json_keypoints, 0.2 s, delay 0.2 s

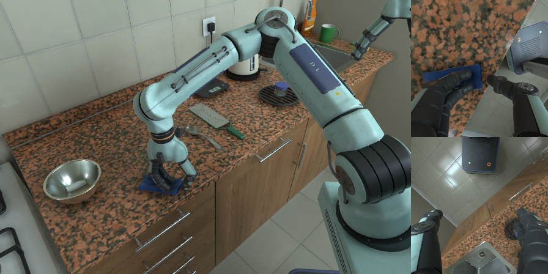R 531 23 297, 0 0 -100, 0 100 0, 152, tips 0 -92 177, 15 90 178, -15 90 178. L 177 680 30, -3 -10 -99, -26 -96 10, 31, tips 0 27 177, 15 -27 178, -15 -26 178. Camera -369 538 658, 77 7 -63, 7 -100 -2
{"right": {"points": [531.2, 22.7, 417.2, 531.1, -63.3, 297.1, 531.2, 109.0, 297.3], "thumb": [0.0, -91.8, 176.7], "index": [15.2, 90.1, 178.2], "middle": [-15.2, 90.1, 178.2]}, "left": {"points": [180.7, 692.1, 149.2, 170.7, 656.1, 32.4, 183.9, 704.7, 27.2], "thumb": [0.0, 27.0, 176.5], "index": [15.2, -26.5, 178.0], "middle": [-15.2, -25.8, 178.3]}}

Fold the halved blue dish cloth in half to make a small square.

{"right": {"points": [531.4, 22.9, 417.1, 531.3, -63.1, 297.0, 531.4, 109.2, 297.2]}, "left": {"points": [173.5, 686.6, 148.1, 152.6, 655.1, 31.4, 180.5, 697.6, 26.1], "thumb": [0.0, 27.1, 176.5], "index": [15.2, -25.5, 177.9], "middle": [-15.2, -27.1, 178.8]}}
